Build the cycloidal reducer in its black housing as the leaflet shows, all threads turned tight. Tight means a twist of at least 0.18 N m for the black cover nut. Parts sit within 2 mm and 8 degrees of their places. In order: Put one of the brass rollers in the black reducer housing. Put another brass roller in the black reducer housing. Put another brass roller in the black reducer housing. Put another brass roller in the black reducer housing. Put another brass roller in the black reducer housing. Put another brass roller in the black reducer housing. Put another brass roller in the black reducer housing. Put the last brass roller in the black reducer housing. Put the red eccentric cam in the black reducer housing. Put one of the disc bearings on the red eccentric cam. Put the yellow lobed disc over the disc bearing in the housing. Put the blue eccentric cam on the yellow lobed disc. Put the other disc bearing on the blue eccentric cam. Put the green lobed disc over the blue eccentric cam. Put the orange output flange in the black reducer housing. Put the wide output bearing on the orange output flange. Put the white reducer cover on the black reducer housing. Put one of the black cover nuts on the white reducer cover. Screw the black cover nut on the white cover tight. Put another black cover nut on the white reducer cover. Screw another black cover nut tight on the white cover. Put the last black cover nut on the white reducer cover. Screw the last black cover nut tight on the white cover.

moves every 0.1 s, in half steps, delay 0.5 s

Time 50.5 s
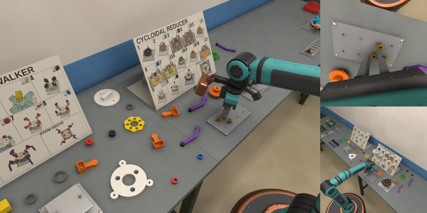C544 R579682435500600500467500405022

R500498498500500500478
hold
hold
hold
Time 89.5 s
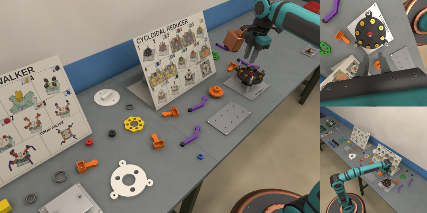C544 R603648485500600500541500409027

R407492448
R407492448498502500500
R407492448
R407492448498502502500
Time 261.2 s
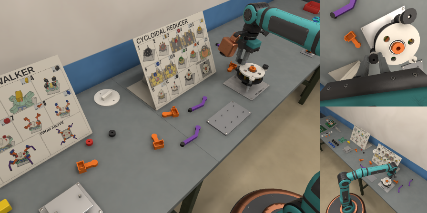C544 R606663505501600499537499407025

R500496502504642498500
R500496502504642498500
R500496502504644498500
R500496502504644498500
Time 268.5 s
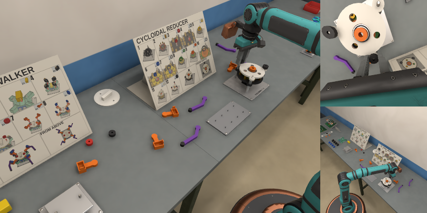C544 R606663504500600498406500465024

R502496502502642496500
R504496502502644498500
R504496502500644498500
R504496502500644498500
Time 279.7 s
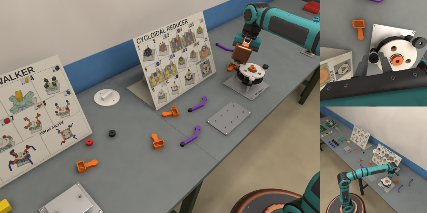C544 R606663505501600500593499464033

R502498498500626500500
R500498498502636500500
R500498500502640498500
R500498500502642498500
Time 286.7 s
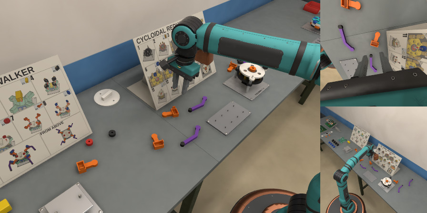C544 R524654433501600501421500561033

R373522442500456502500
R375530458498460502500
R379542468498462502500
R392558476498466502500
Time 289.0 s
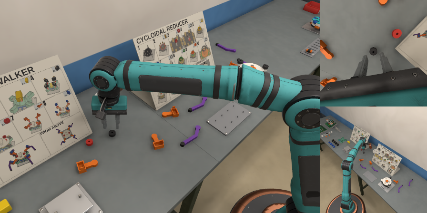C544 R469675407500600500400500492033

R504538500
R502538498
R502536498
R502528498
R502520500
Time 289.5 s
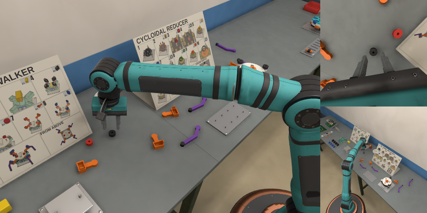C544 R469679407500600500400500492036

hold
hold
hold
hold
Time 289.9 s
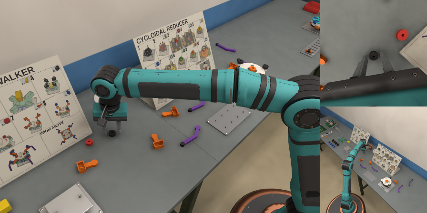C544 R469685407500600500400500492036

R502498498500500500464
hold
hold
hold
hold
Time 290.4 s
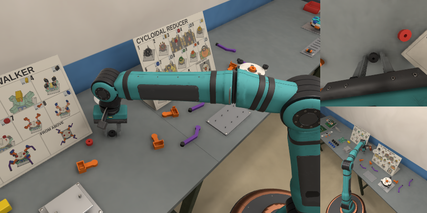C544 R469686407500600500400500492036

hold
R504480500
R504460500
R504430500500498500500
R506410500500494500500
R518408502500486500500
R534416507500476500500
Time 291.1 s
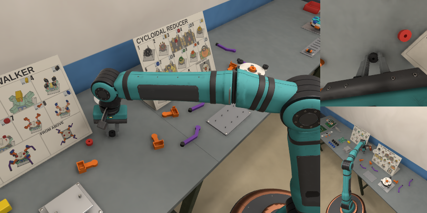C544 R469686407500600500400500492024

R562428515500466500500
R586440522500458500500
R613452530500446500500
R633462534500436500500
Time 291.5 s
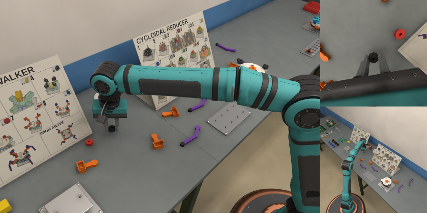C544 R469676407500600500401500490024

R649470539500426500500
R657474539500418500500
R661478543500410500500
R661480545500406500500
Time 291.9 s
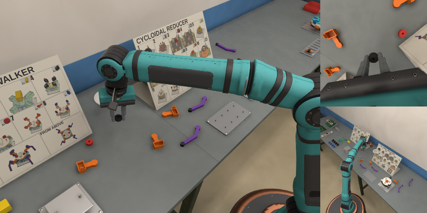C544 R479665410500600500404500471024

R659480549500402500500
R659480551500400500500
R655480555502398500500
R653480559502398500500
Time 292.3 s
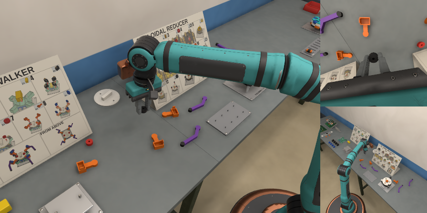C544 R503660416500600500425500434024

R651480565502398500500
R649480571500398498500
R647480575500396498500
R645480579500396498500
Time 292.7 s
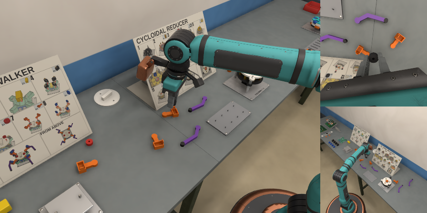C544 R531657425500600499478499403024

R643480585500398500500
R640478588502400500500
R638480594502404498500
R636480596502408498500
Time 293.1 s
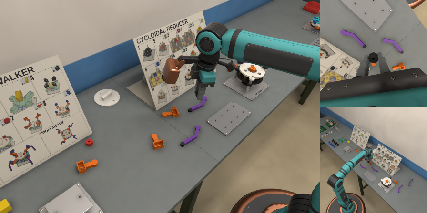C544 R553654435500600500528500404024

R636482598502412498500
R632486596502418498500
R622494588502428498500
R609506578502440496500
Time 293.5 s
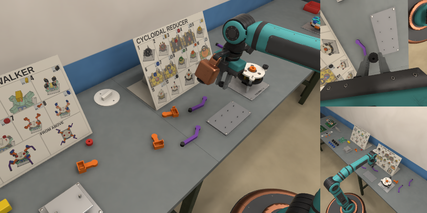C544 R575652449499600499576500435024

R589524564502452496500
R569540551500462498500
R545550533500472498500
R524548518500480500500
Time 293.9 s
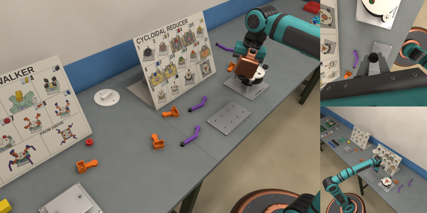C544 R599649466499600500599501484024

R510534506
hold
hold
hold
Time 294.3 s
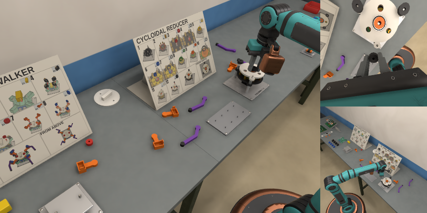C544 R612655476500600499600500508024

hold
hold
R500500498
R498500498
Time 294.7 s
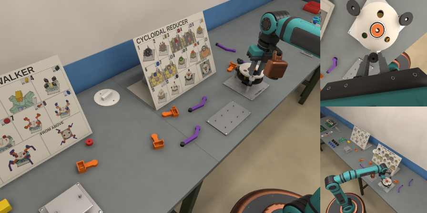C544 R613659477500600500599500513024

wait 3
R500500498
R500504498
R500508498
R500508498
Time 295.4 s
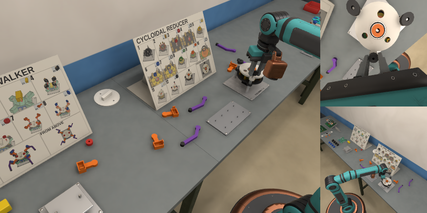C544 R613659477500600500599500513024

R500510498
R500510498502500498500
R500510498
R500508498
R502504498500500500500
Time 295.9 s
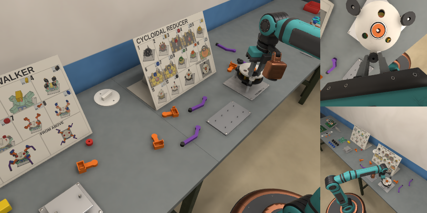C544 R613661476500600500599500513024

R500500498
hold
hold
R500500498500546500500
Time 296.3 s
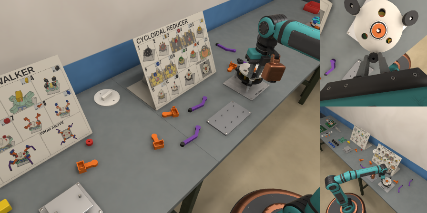C544 R613663476501600500599499513024

R500500498500592500500
R500500498500628500500
R502500498500640502500
R502500498500644502500
R502500498502646500500
R502500498502646500500
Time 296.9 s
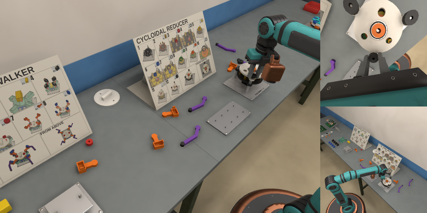C544 R613663476501600500600499502024

R502500496502646500500
R504500496502646500500
R504500496502646500500
R504500496500646500500
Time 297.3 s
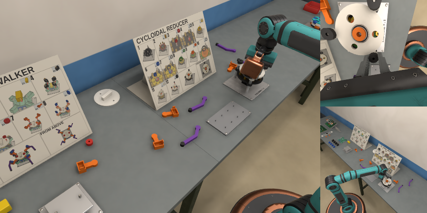C544 R613663477500600500573500431024

R504500494500646500500
R504500494500646500500
R504500494500646500500
R504500494500648500500
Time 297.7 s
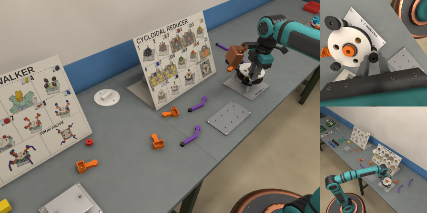C544 R612663477500600500499500400024

R502500492500648500500
R502500492500646500500
R502500492498646500500
R502500492498646500500
